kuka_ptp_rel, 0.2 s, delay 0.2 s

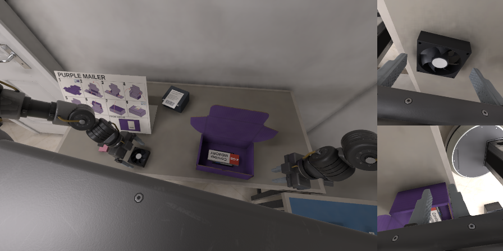R joints 73 59 -110 128 -53 -20 57, 333 -283 920, -1 26 -97, -100 -4 0, 30. L joints 63 64 -117 114 -30 -10 32, 306 316 843, -2 -40 -91, 100 -5 0, 108. Torso joints 871. Base. Camera 116 16 1551, 49 12 -86, 24 -97 0

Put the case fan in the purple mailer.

R: PTP_REL {A1 0.01, A2 -0.08, A3 0.01, A4 -0.19, A5 0.00, A6 0.14, A7 -0.05}
L: PTP_REL {A1 -0.52, A2 -0.42, A3 0.06, A4 -0.77, A5 0.38, A6 0.21, A7 -0.26}
